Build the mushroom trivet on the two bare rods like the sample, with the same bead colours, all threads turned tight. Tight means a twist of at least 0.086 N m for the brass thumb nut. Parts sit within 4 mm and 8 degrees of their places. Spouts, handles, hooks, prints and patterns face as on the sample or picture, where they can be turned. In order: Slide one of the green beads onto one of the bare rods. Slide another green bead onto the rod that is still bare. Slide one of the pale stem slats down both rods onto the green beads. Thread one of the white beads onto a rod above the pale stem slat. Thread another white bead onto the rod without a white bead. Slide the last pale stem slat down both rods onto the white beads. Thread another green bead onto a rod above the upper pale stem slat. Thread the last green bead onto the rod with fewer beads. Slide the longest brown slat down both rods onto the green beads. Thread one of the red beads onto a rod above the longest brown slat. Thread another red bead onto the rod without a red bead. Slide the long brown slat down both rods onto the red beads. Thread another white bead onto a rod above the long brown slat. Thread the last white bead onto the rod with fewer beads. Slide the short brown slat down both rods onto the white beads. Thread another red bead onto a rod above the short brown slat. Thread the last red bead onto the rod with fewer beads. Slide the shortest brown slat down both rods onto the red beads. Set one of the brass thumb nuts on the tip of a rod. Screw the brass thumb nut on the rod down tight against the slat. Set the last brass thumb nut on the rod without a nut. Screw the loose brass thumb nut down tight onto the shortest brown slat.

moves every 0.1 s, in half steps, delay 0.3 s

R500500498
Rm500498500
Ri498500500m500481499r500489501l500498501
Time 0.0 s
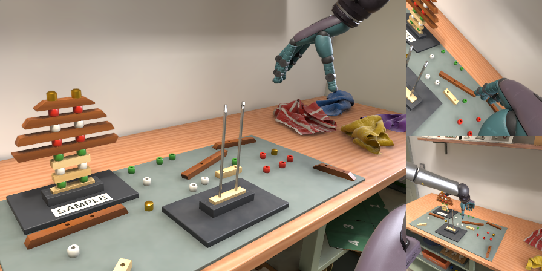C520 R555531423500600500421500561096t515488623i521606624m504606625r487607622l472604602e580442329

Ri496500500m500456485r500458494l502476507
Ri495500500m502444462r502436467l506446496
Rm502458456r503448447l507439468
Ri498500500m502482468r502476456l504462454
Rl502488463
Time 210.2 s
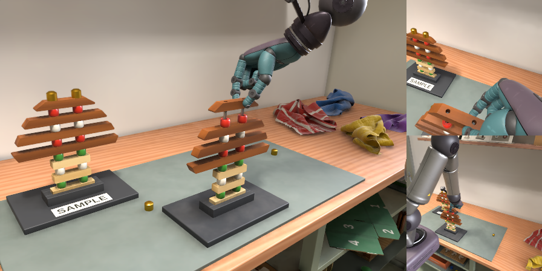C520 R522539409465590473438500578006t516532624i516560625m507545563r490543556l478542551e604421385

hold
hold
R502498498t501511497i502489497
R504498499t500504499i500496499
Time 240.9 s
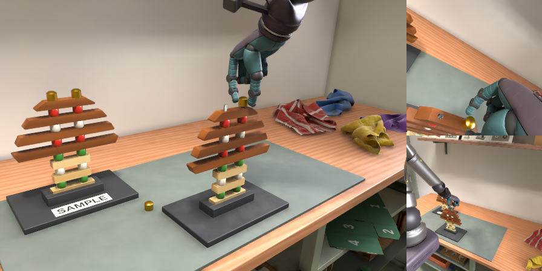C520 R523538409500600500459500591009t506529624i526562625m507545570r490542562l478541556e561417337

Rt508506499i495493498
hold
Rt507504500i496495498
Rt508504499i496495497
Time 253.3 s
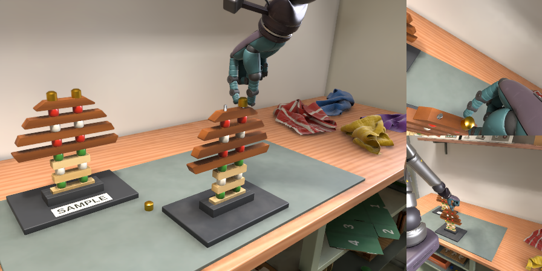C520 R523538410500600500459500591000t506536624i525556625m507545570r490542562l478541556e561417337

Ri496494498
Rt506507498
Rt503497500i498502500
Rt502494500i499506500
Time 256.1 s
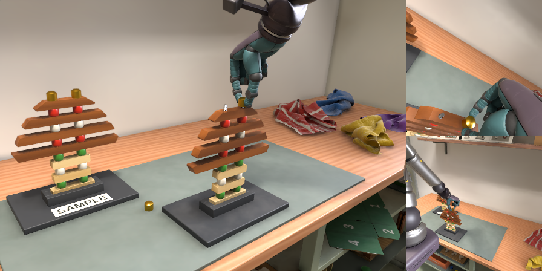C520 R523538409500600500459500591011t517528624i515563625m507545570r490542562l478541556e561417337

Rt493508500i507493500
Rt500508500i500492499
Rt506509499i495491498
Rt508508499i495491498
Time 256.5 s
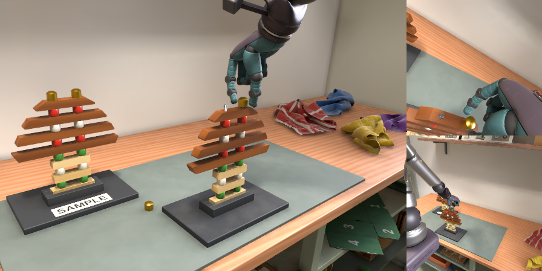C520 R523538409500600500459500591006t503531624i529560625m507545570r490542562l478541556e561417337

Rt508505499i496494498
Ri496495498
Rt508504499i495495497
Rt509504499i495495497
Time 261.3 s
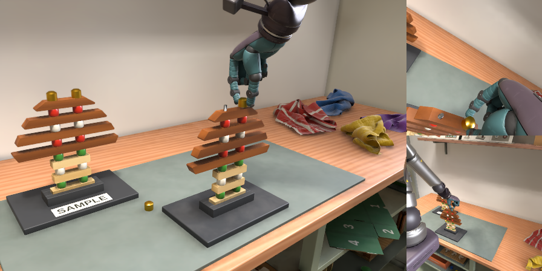C520 R523538409500600500459500591004t510532624i521558625m507545570r490542562l478541556e561417337

Rt502497500i499504500
Rt501494500i499506500
Rt499495500i501505500
Rt493498500i506501500
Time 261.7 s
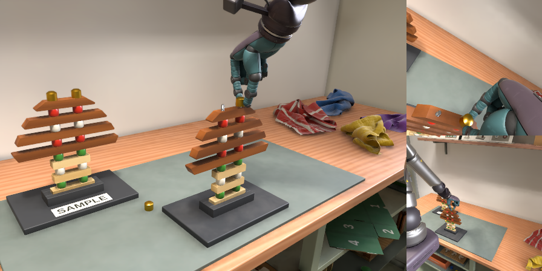C520 R523538409500600500459500591005t516532624i516559626m507545570r490542562l478541556e561417337

Rt488503500i511497500
Rt487507500i513494500
Rt492508499i508493499
Rt499508500i501493499
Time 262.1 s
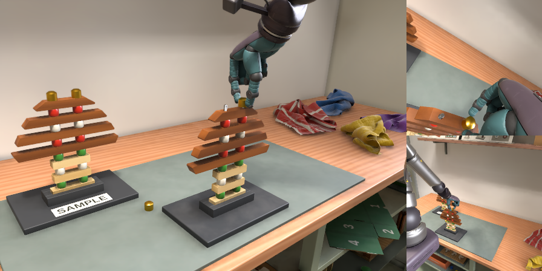C520 R523538409500600500459500591012t512527624i519564626m507545570r490542562l478541556e561417337

Rt505508499i496491498
Rt507508499i494491498
Rt508505499i496494498
Ri496495498
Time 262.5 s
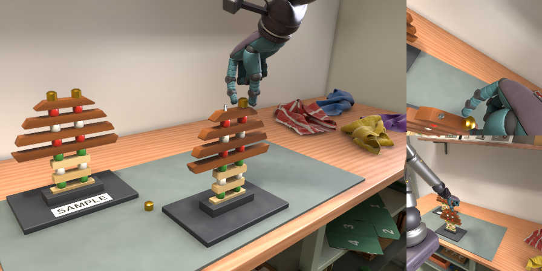C520 R523538409500600500459500591000t503536624i529556625m507545570r490542562l478541556e561417337

Rt508504499i496495497
Rt509504499i495495497
Rt509504498i495495497
Rt510505499i495495498
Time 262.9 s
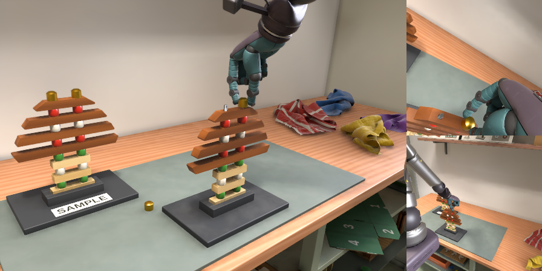C520 R523538409500600500459500591000t505536624i526555625m507545570r490542562l478541556e561417337

Rt510505499i495495498
Rt508505498
Rt505503499
Rt501492501i498508502
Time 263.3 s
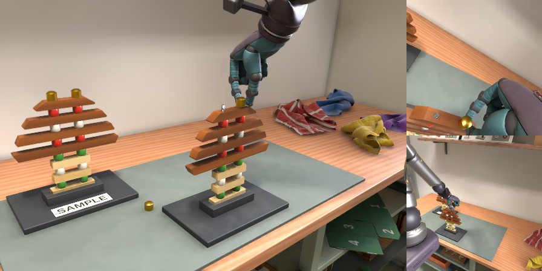C520 R523538409500600500459500591000t513537623i520554624m507545570r490542562l478541556e561417337

Rt501488502i498511502
Rt500489502i499511502
Rt495494500i503505500
Rt489500500i509500500
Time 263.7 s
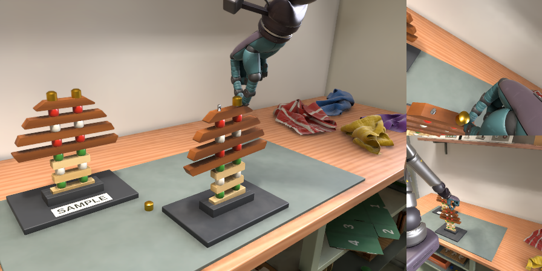C520 R523538409500600500459500591000t517536623i517556624m507545570r490542562l478541556e561417337

R504500501t486505500i512495500
Rt489507500i511494500
Rt496508500i504493500
Rt503508499i498492498
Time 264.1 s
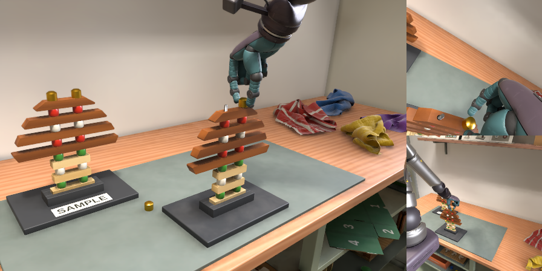C520 R523538409500600500459500591011t509528624i522563625m507545570r490542562l478541556e561417337

Rt507509499i494491498
Rt508505500
hold
Rt508504499i496495497
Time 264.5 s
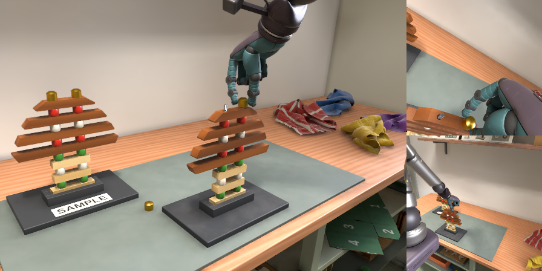C520 R523538409500600500459500591000t504536624i528555625m507545570r490542562l478541556e561417337

Rt509505498i496495497
Rt509505498i495495497
Rt509505498i495495498
Rt510505498i495495498
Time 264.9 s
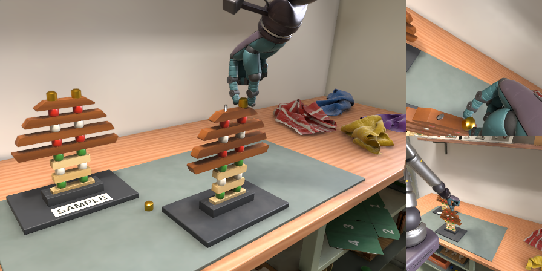C520 R523538410500600500459500591000t506535624i525556625m507545570r490542562l478541556e561417337

Rt510506498i496494498
Rt506504499
Rt502493502i498507502
Rt501490502i498511502
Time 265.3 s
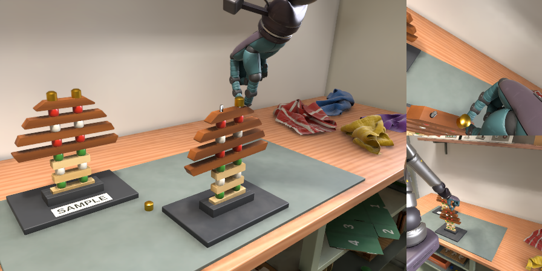C520 R523538410500600500459500591000t514537623i519553624m507545570r490542562l478541556e561417337

Rt501489501i498512501
Rt497493500i501507500
Rt492498500i507502500
Rt487503500i512497500
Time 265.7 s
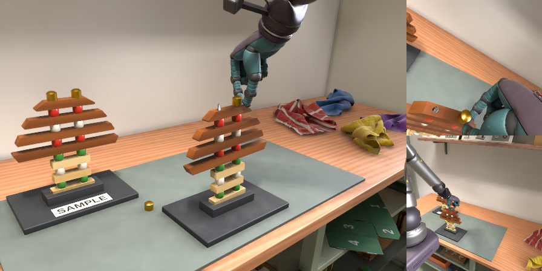C520 R523538410500600500459500591006t517531624i516560625m507545570r490542562l478541556e561417337

Rt487507500i512493500
Rt493508500i507493500
Rt500508499i500492499
Rt506509499i495491498
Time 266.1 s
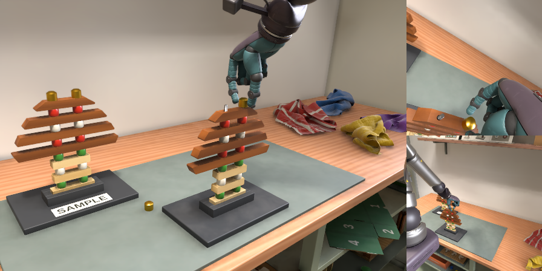C520 R523538409500600500459500591010t507529624i525562625m507545570r490542562l478541556e561417337

Rt507508499i494491498
Rt508505500i496494499
Rt508504500i496495498
Rt509504499
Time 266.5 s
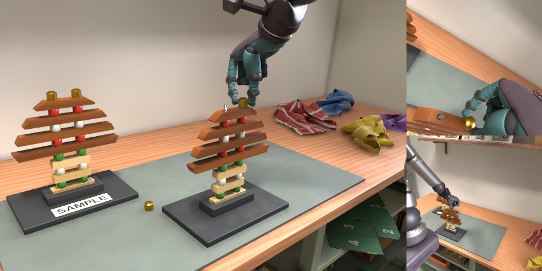C520 R523538409500600500459500591000t504536624i527555625m507545570r490542562l478541556e561417337

Rt509504499i495495497
Rt510505498i495495497
Rt510505498i495495497
Rt510505498i496495498
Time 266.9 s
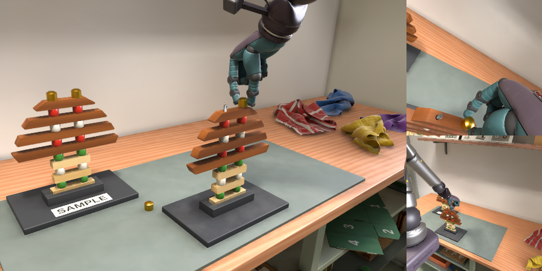C520 R523538410500600500459500591000t506535624i525556625m507545570r490542562l478541556e561417337

Ri497496499
Rt504502499
Rt501491502i497509502
Rt501488502i498512502
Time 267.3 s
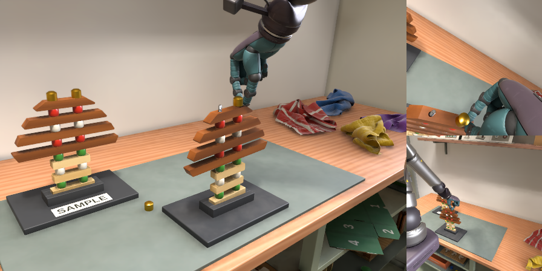C520 R523538410500600500459500591000t516538622i519553623m507545570r490542562l478541556e561417337

Rt499489501i499511501
Rt494495500i505505500
Rt489501500i510499500
Rt487506500i513495500
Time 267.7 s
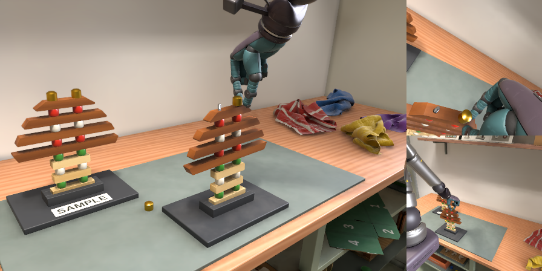C520 R523538410500600500459500591008t517530624i516561625m507545570r490542562l478541556e561417337

Rt490508500i509493500
Rt497508500i503493500
Rt504509500i497492499
Rt507509499i494491498
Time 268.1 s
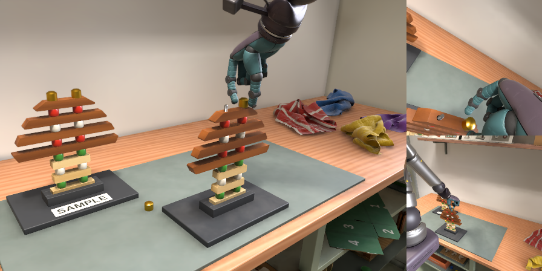C520 R523538409500600500459500591007t505530624i528560625m507545570r490542562l478541556e561417337

Rt508505500i495494498
hold
Rt508504499i496495497
Rt509504498i496495497
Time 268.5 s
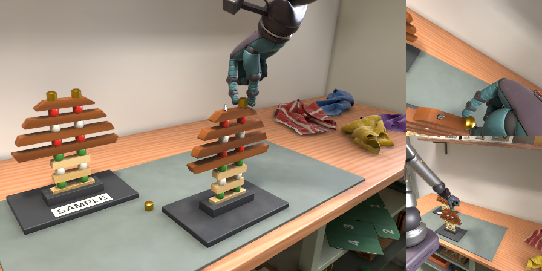C520 R523538409500600500459500591000t504537624i527555625m507545570r490542562l478541556e561417337

Rt510504498i495495497
Rt510504498i495495498
Rt509505498i495495498
Rt508505498i496495498
Rt505503499
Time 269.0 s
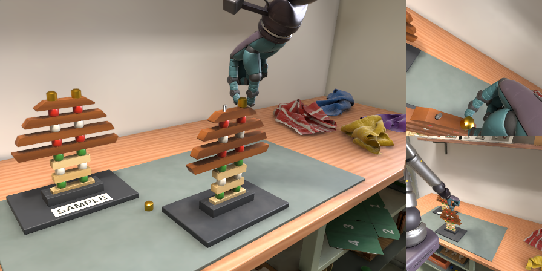C520 R523538410500600500459500591001t508535624i523557625m507545570r490542562l478541556e561417337

Rt501493502i497507502
Rt501489502i498511502
Rt500489502i498511502
Rt497493500i503506500
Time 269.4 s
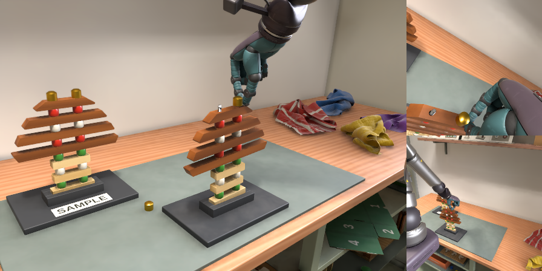C520 R523538410500600500459500591000t516539622i517552623m507545570r490542562l478541556e561417337

Rt491499500i509501500
Rt487504500i513496500
Rt487507500i511494500
Rt494508500i505493500
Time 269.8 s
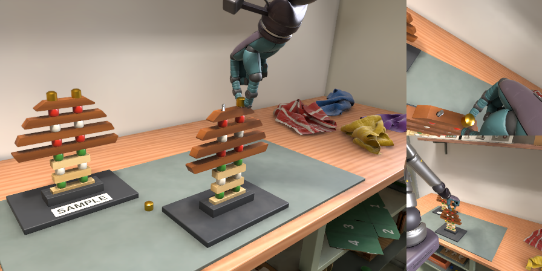C520 R523538409500600500459500591011t516528624i516563625m507545570r490542562l478541556e561417337

Rt501508499i498492499
Rt507509499i495491498
Rt508506499i495493498
hold
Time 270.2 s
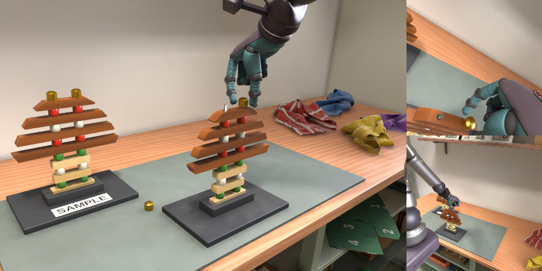C520 R523538409500600500459500591003t502533624i530558625m507545570r490542562l478541556e561417337

Rt508504500i496495498
Rt508504499i495495497
Rt510504499
Rt510504498i495495497
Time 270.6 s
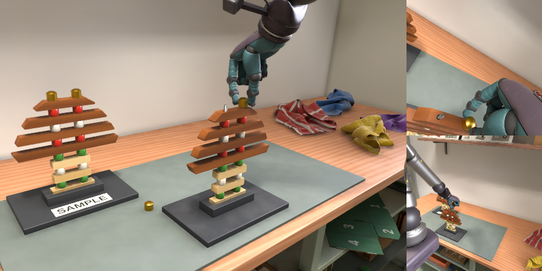C520 R523538410500600500459500591000t505536624i526555625m507545570r490542562l478541556e561417337

Rt510505498i495495498
Rt509506498i495495498
Rt506504499
Rt501493502i497506502
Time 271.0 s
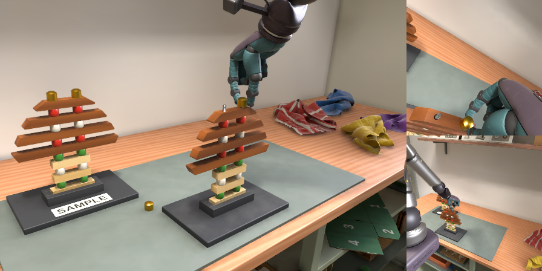C520 R523538410500600500459500591001t510535624i521556624m507545570r490542562l478541556e561417337

Rt501490502i498509502
Rt500489501i498511502
R502500498t499493500i501507500
Rt493497500i506503500
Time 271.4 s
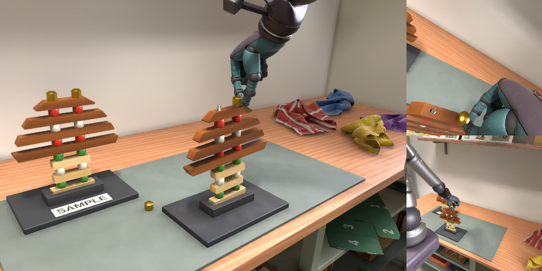C520 R523538410500600500459500591000t516536623i516555624m507545570r490542562l478541556e561417337

Rt488502500i511498500
Rt486506500i512494500
Rt491508500i508493500
Rt499508499i502492499
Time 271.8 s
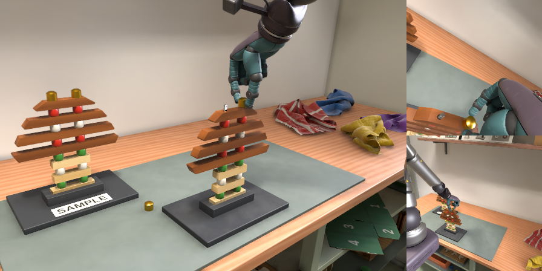C520 R523538409500600500459500591012t513527624i519564625m507545570r490542562l478541556e561417337

Rt505509499i496491498
Rt508509499i494491498
Rt508505500i496494499
Rt508504500i496495498
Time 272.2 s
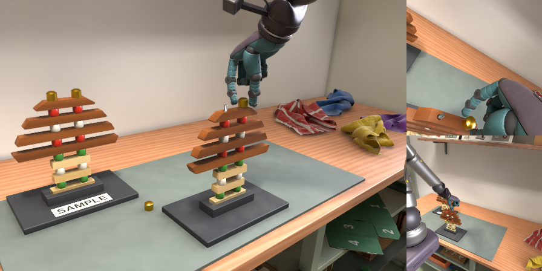C520 R523538409500600500459500591000t503536624i529555625m507545570r490542562l478541556e561417337

Rt509504499i496495497
R504500501t509504499i495495497
Rt511505498i495495497
Rt510505498i495495497
